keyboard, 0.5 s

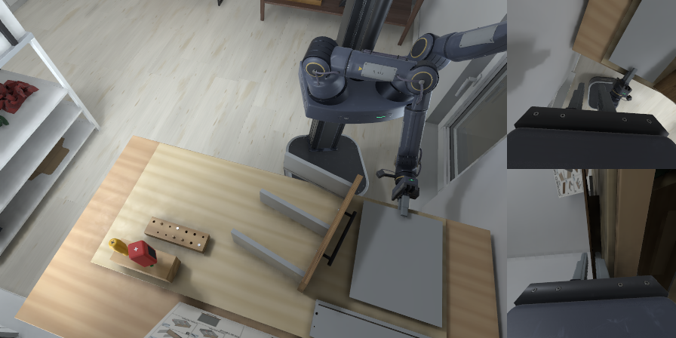R 495 956 379, -31 0 -95, 0 100 0, 14. L 696 697 369, 0 100 0, -100 0 -4, 26. Base. Camera 988, -1 86 51, 100 2 0

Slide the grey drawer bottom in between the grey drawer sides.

R> x14
